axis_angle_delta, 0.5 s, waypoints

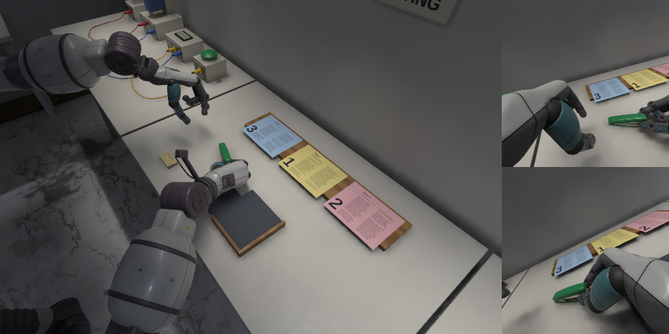R 671 81 807, 37 73 -58, 88 -47 -3, 0, tips 21 43 153, 24 72 155, 8 54 82. L 671 253 887, 4 -34 -94, -100 -4 -3, 25, tips 22 -27 153, 22 -89 154, 8 -55 93. Base. Camera 366 -424 1453, 41 53 -75, 79 -61 0

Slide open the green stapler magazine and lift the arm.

right position: 1.7 8.4 0.2; rotation: -0.01 -0.01 1.00 17.8; thumb: 0.1 1.4 -0.4; index: 0.2 -1.4 -0.5; middle: 0.0 0.1 -0.3
left position: 0.1 0.0 0.0; gripper: 2.6; thumb: 0.0 0.1 0.0; index: 0.0 0.0 0.0; middle: 0.0 0.0 0.0
base: 0.0 0.0 0.0
